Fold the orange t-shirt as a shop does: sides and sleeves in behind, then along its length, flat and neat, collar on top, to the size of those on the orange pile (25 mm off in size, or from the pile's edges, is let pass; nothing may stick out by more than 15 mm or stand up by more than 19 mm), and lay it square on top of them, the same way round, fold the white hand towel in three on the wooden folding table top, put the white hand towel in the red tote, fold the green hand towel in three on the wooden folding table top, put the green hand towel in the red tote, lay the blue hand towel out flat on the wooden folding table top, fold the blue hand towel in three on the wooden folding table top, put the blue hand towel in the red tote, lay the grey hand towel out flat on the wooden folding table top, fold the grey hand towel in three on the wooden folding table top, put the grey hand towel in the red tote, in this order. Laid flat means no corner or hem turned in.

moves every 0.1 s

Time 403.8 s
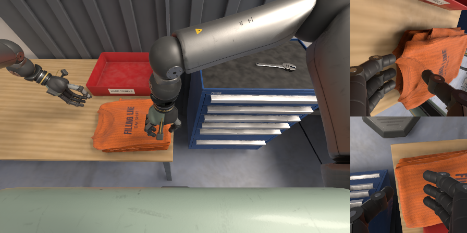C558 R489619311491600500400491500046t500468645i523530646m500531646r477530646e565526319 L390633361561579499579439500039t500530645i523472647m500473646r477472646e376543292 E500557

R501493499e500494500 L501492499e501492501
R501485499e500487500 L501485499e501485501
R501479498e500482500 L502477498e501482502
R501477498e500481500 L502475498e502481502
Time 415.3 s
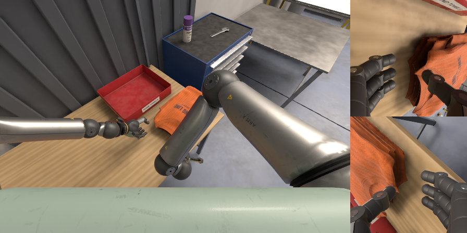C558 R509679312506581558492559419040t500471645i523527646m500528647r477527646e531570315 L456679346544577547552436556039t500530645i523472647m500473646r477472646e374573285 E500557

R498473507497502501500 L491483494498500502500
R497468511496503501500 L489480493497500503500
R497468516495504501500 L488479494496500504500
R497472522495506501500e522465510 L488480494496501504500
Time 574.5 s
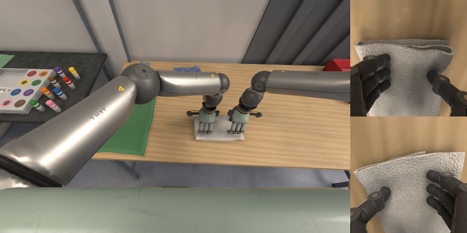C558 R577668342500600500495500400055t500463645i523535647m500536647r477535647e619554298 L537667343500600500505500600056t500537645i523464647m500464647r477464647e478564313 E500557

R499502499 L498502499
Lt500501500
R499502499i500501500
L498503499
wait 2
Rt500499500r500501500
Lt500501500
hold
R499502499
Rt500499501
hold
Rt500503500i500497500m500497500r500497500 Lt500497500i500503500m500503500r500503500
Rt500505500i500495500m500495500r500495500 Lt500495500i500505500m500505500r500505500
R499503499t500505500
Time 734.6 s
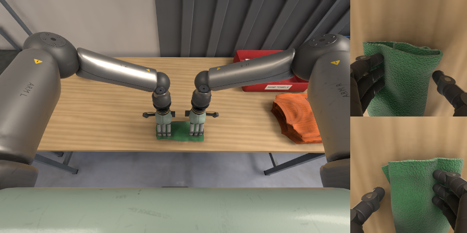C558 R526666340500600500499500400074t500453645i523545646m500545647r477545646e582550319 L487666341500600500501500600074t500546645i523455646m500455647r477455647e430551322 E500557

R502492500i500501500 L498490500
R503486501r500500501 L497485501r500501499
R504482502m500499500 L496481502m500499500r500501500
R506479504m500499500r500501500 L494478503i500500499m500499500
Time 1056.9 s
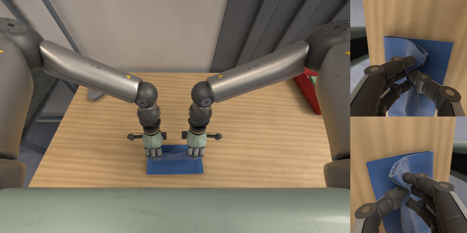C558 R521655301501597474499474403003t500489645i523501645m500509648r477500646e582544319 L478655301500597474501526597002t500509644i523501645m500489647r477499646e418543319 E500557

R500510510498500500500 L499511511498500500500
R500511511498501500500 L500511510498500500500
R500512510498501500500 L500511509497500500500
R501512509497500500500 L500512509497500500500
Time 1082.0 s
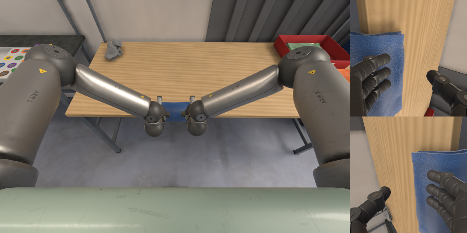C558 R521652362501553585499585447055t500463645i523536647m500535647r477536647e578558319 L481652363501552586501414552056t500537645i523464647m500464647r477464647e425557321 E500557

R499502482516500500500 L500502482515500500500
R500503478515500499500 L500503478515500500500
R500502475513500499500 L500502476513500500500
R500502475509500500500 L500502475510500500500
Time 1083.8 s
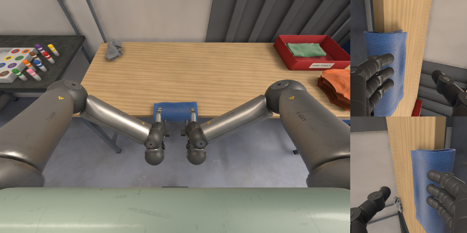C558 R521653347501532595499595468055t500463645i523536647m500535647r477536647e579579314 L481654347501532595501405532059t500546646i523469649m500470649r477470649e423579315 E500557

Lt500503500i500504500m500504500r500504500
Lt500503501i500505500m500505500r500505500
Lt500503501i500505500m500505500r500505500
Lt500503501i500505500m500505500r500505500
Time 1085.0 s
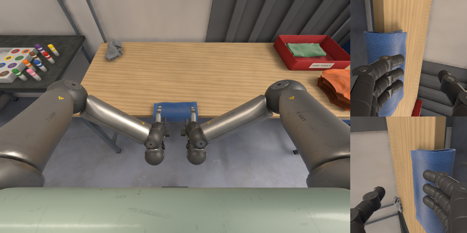C558 R521653347501532595499595468059t500453646i523530649m500530649r477529649e579579314 L481654347501532595501405532053t500557647i523485647m500486648r477486648e423579315 E500557

Rt500497501i500495500m500496500r500496500 Lt500503500i500505499m500505499r500505499
Rt500497501i500495500m500495500r500495500 Lt500503500i500504499m500504499
Rt500497501i500495500m500495500r500495500 Lt500503500
Rt500496501i500495500m500495500r500495500 Lt500503500i500502500
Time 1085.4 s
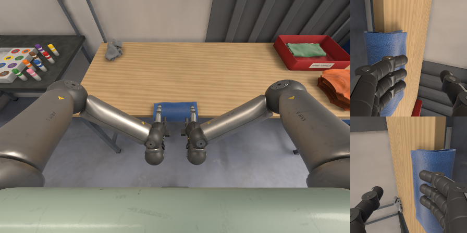C558 R521653347501532595499595468057t500450647i523524649m500524649r477524649e579579314 L481654347501532595501405532053t500560647i523489646m500490647r477490647e423579315 E500557

Rt500496500i500495499m500495499r500495499 Lt500503500r500501500
Rt500496500i500494499m500495499r500494499 Lt500503500
Rt500496500i500495499m500495499r500495499 Lt500503500
R500503499t500496500i500495499m500496500r500495499e499504500 L500503499t500503500e502503501
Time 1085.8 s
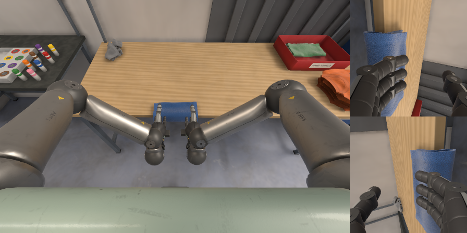C558 R521653347501532595499595468056t500445648i523518648m500519648r477518648e579579314 L481654347501532595501405532056t500564647i523490647m500490647r477490647e423579315 E500557

R500510499t500496500i500495499m500496500r500495499e499511500 L500509499t500504500e502510501
R500516499t500496500i500495500m500496500r500495500e499517500 L500516499t500504499e502516501
R500521499i500496499m500495499r500496499e496519501 L500522499t500504499e504519501
R500524499t500497500i500495499m500495499r500495499e495519502 L500524499t500505499e506520501
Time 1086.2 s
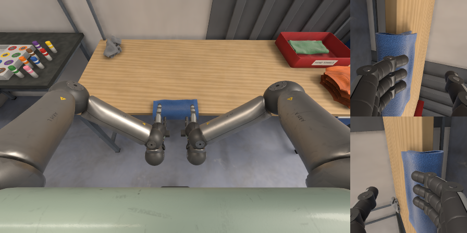C558 R521655347501532595499595468055t500442648i523513647m500514648r477513647e578580314 L481655347501532595501405532060t500568647i523490647m500490647r477490647e424580315 E500557

R500521499t500497500m500495499e497519501 L500521499e503519501
R499518499t500497500r500498500e499519501 L500518499t500504499e501518501
R499519498t500497500e499519501 L500518499t500504499e501518501
R500519499t500497500e499519501 L500519499t500504499e501519501
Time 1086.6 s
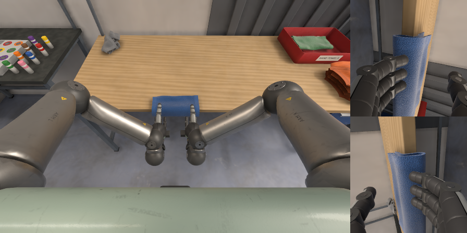C558 R521655347501532595499595468055t500438648i523510646m500510647r477510647e578579314 L481655347501532595501405532066t500573646i523490647m500490647r477490647e424578316 E500557

R500520499t500496500e499519501 L500520499t500504498e502520501
R500520499t500496499e498519501 L500520499t500505498e502520501
R500518499t500496499e499518501 L500518499e501519501
R500517499t500496499e500518501 L500517499e501518501
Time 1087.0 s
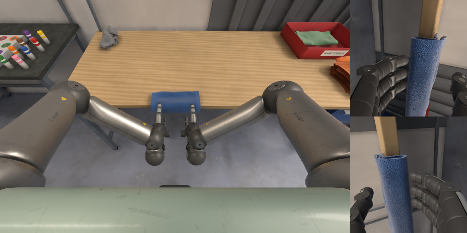C558 R521655347501532595499595468058t500434647i523510646m500510647r477510647e577579314 L481656347501532595501405532070t500578644i523490647m500490647r477490647e424580316 E500557

R500518499e500519501 L500518499t500503499e501518501
R500515499t500497500e502518500 L500515499t500503499e498518500
R500509499t500497499e504514500 L500509499t500504498e496514500
Rt500497499 Lt500505497e498506500
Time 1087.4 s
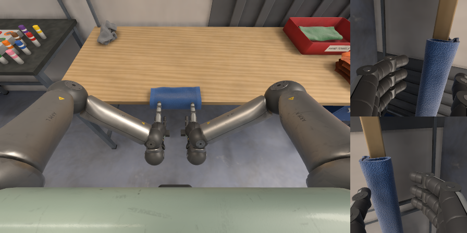C558 R521653347501532595499595468062t500430646i523510646m500510647r477510647e579579314 L481654347501532595501405532075t500582642i523490647m500490647r477490647e423579315 E500557

Rt500496499 Lt500505497
hold
hold
Rt500497499
R500499500t500496499 L500499500
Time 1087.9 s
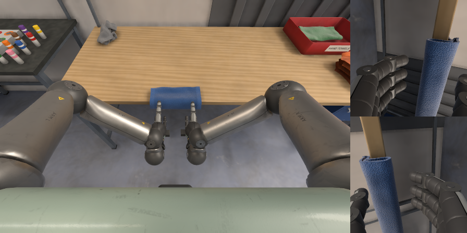C558 R521654347501532595499595468067t500426645i523510646m500510647r477510647e579579314 L481654347501532595501405532079t500586640i523490647m500490647r477490647e423579315 E500557

R500497502 L500497501501499499500
R500495504t500496498 L500495503
R500495506t500495498 L500494506
R500495508t500495498 L500494509
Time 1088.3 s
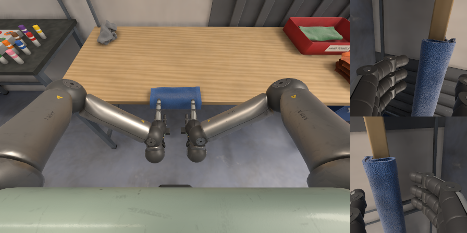C558 R521652349501532595499595468071t500421644i523510646m500510647r477510647e579578315 L481652349501531595500405531079t500586640i523490647m500490647r477490647e422578316 E500557

R500497510t500496498 L499497511
R500499511t500495497 L500499511
R500499512 L501499511
R500499512t500497498 L500499511
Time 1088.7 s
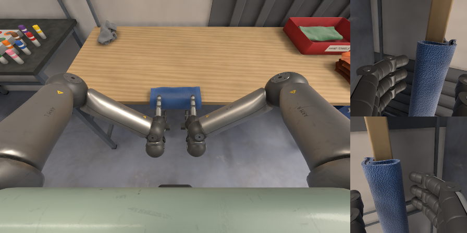C558 R521652354501532595499595468077t500415641i523510646m500510647r477510647e577574317 L481651355501531595500405531079t500586640i523490647m500490647r477490647e425574317 E500557

R500499511t500498499 L499499511
R500499511 L500499511
R500499511 L500499511
R499499511t500501500 L500499511
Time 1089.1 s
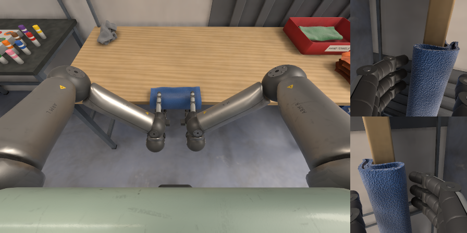C558 R521651359501532595499595468079t500414640i523510646m500510647r477510647e573569318 L481651360501531595500405531079t500586640i523490647m500490647r477490647e428570319 E500557

R500499511 L500499511
R500499511 L500499511
R500499511 L501499511
R500500510t500501501 L500500510
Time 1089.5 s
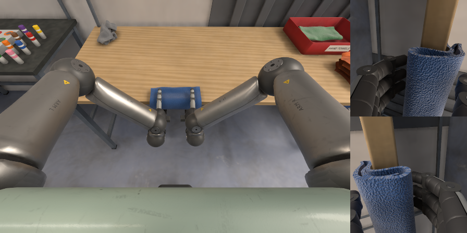C558 R522651365501532595499595468077t500415640i523510646m500510647r477510647e569565320 L481651366501531595500405531079t500586640i523490647m500490647r477490647e433566321 E500557

R500502509t500502501 L500502509
R500504507t500501501 L500505507
R499504504t500499500 L500505505
R500503502t500499500 L500503502
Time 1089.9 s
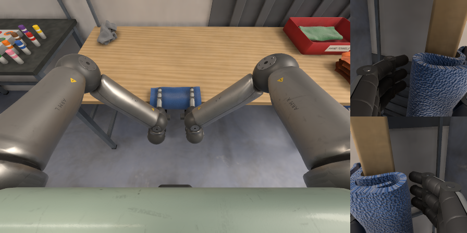C558 R522653368501532595499595468077t500416641i523510646m500510647r477510647e565563321 L481653368501531595500405531079t500586640i523490647m500490647r477490647e438563321 E500557

Rt500498499 L500501500
Rt500500499
R500500500t500501500
R500500500t500501500
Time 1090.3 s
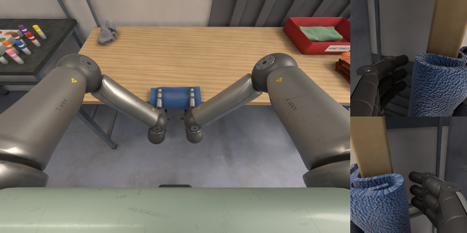C558 R522654368501532595499595468077t500415640i523510646m500510647r477510647e564563321 L481654369501531595500405531079t500587639i523490647m500490647r477490647e438563322 E500557

R500499499501500500500
R500499499t500501501
Rt500502501
R500500499t500501501 L500500500
Rt500499500
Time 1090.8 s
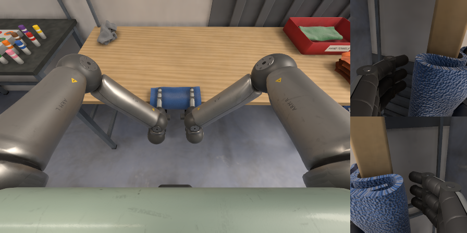C558 R522654369501531595499595469076t500416641i523510646m500510647r477510647e564563321 L481654369501531595500405531079t500587639i523490647m500490647r477490647e438563322 E500557

Rt500499500
Rt500499499
Rt500501500 L500500499
Rt500501500 L500500498
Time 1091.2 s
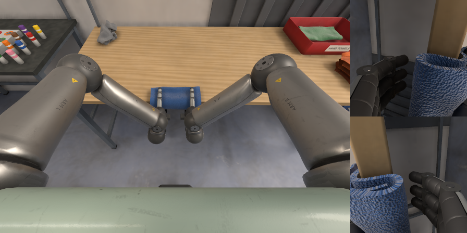C558 R522654369501531595499595469078t500414640i523510646m500510647r477510647e564563321 L481654369501531595500405531079t500587639i523490647m500490647r477490647e438563322 E500557

R500500498t500499500
R499500496t500501501 L500500497
R500499495t500500501 L500500495
R500499494 L500500494
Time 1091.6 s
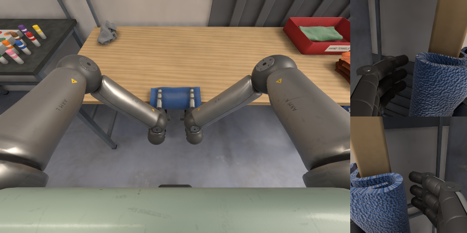C558 R522654367501531595499595469078t500414640i523510646m500510647r477510647e564564321 L481654368501531595500405531079t500587639i523490647m500490647r477490647e438564321 E500557

R500500494 L500499494
R500500494 L500499494
R500499495 L500500495
R500499496 L500500496
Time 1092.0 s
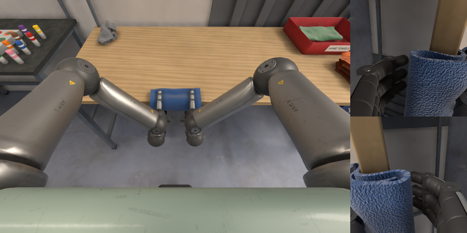C558 R522654365501531595499595469078t500414640i523510646m500510647r477510647e566565320 L481654366501531595500405531079t500587639i523490647m500490647r477490647e436566321 E500557

R500500497t500500501 L500500496
hold
hold
Rt500501501
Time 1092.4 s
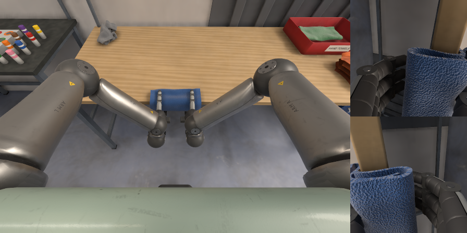C558 R522654365501531595499595469078t500414640i523510646m500510647r477510647e566566320 L481655365501531595500405531079t500587639i523490647m500490647r477490647e435566321 E500557

Rt500501500
Rt500501500
hold
hold
Rt500502501
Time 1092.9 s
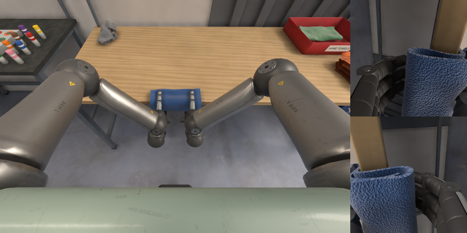C558 R522654365501531595499595469077t500415640i523510646m500510647r477510647e566566320 L481654365501531595500405531079t500587639i523490647m500490647r477490647e435566321 E500557

Rt500502502
Rt500502502
R500498498t500500501
R500497498t500499499 L501497499
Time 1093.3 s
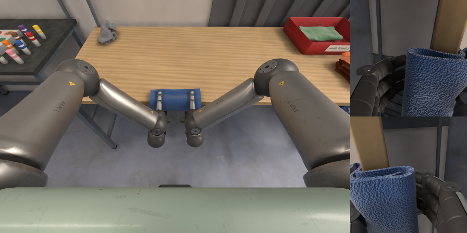C558 R522654365501531595499595469077t500416641i523510646m500510647r477510647e567566320 L481654365501531595500405531079t500587639i523490647m500490647r477490647e435566321 E500557

R500496499 L501495499
R499493499t500499499 L500492499500501500500
R499491499t500498499 L500491499
R500491498t500499499 L500491499499500500500
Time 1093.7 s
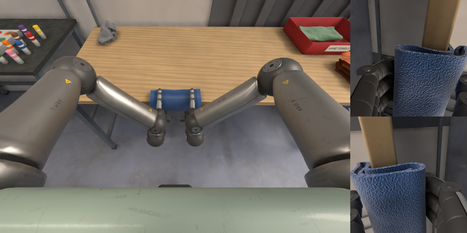C558 R521651364501531595499595469078t500414640i523510646m500510647r477510647e569565320 L481651365501531595500405531079t500587639i523490647m500490647r477490647e434564321 E500557

R500492497 L500492497
R499494494 L500494494
R500497491t500501501 L500496492
R501498491t500502502 L500498491
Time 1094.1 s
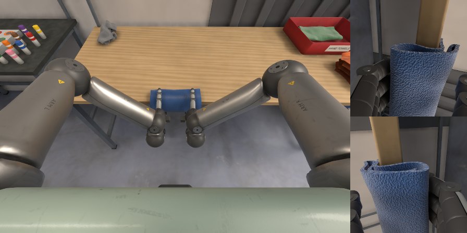C558 R522650362501531595499595469078t500414640i523510646m500510647r477510647e572566319 L481650363501532595500405532079t500587639i523490647m500490647r477490647e430565320 E500557

R500497491500500500500t500501501 L501498490
R499497491t500499500 L500497490
R500497491 L500496491
R500496491 L500496492
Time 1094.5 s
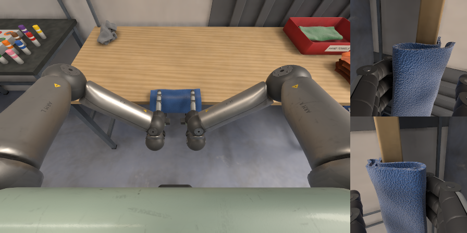C558 R521649359501532595499595468077t500415641i523510646m500510647r477510647e576569318 L481649360501532595500405532079t500587639i523490647m500490647r477490647e426569319 E500557

R500495491t500501500 L500496491
R500495492t500501500 L500495491
R500495492t500499500 L500495492
R500495492t500499500 L500494493
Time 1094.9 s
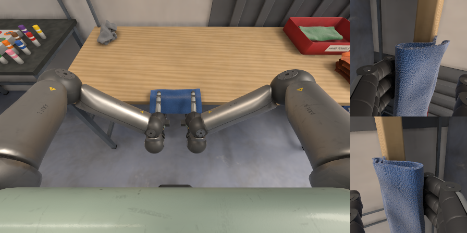C558 R522647355501532595499595468078t500415640i523510646m500510647r477510647e580572317 L481647356501532595500405532079t500587639i523490647m500490647r477490647e422571318 E500557

R500494492 L500494493
R499493493 L500493493
R500493494t500501500 L500492494
R500492495t500501500 L500492495
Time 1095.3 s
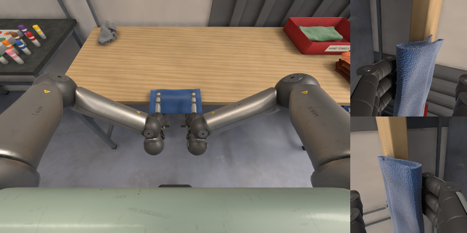C558 R521644353501532595499595468078t500415640i523510646m500510647r477510647e583574315 L481644354501532595500405532079t500587639i523490647m500490647r477490647e418573316 E500557

R500492495t500499500 L500492495
R500491496 L500491496
R500491497 L500491497
R500493498 L500493498
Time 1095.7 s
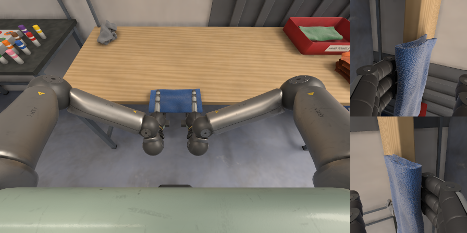C558 R521641352501532595500595468078t500414640i523510646m500510647r477510647e586574314 L481641353501532595500405532079t500587639i523490647m500490647r477490647e415574315 E500557

R499495498 L500495498
hold
hold
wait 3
R500499500
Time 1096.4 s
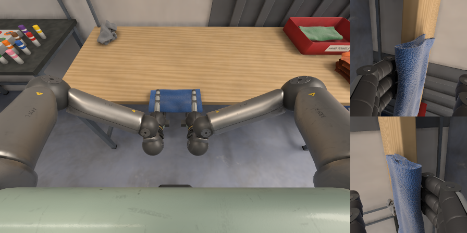C558 R521640352501532595499595468078t500414640i523510646m500510647r477510647e587574313 L481640352501532595500405532079t500587639i523490647m500490647r477490647e414574315 E500557

hold
hold
Lt500494504m500504499
Lt500501499
Lt500494503
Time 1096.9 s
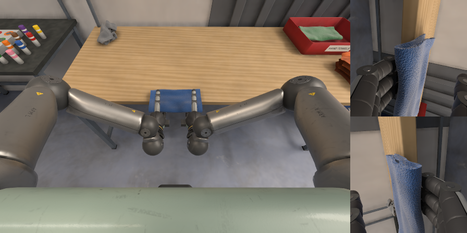C558 R521640352501532595499595469078t500414640i523510646m500510647r477510647e587574313 L481640352501532595500405532074t500584641i523490647m500492646r477490647e414574315 E500557

Lt500490505
Lt500488506
Lt500487506
Lt500487505
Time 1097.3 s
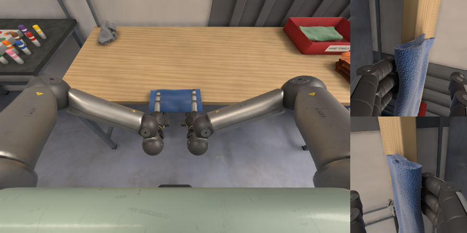C558 R521640352501532595499595468078t500414640i523510646m500510647r477510647e587574313 L481640352501532595500405532065t500576645i523490647m500494646r477490647e414574315 E500557

Lt500487505
Lt500487504
Lt500486504
Lt500486503
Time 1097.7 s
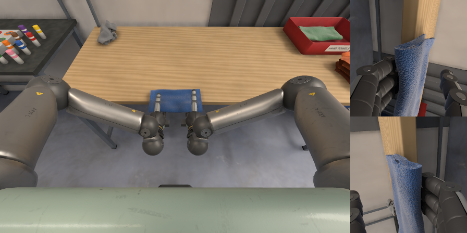C558 R521640352501532595499595468078t500414640i523510646m500510647r477510647e587574313 L481640352501532595500405532050t500562651i523490647m500494646r477490647e414574315 E500557

Lt500486503
Rt500505503m500497499 Lt500486502
Rt500498498 Lt500486501
Rt500507504m500497499 Lt500486501
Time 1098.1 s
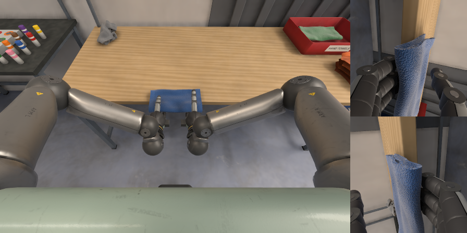C558 R521640352501532595499595468075t500416641i523510646m500508646r477510647e587574313 L481640352501532595500405532033t500544654i523490647m500494646r477490647e414574315 E500557

Rt500511505 Lt500486500
Rt500512506 Lt500486500
Rt500512506 Lt500489499
Rt500513505 Lt500491499
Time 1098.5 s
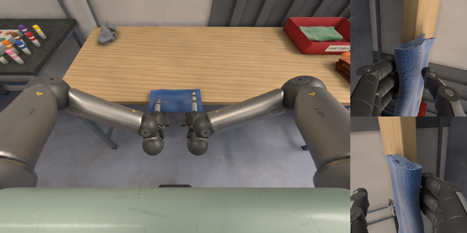C558 R521640352501532595499595468063t500426646i523510646m500507646r477510647e587574313 L481640352501532595500405532018t500529654i523490647m500494646r477490647e414574315 E500557

Rt500513505
Rt500512504 Lt500495499
Rt500513503 Lt500495499
Rt500513503 Lt500496498
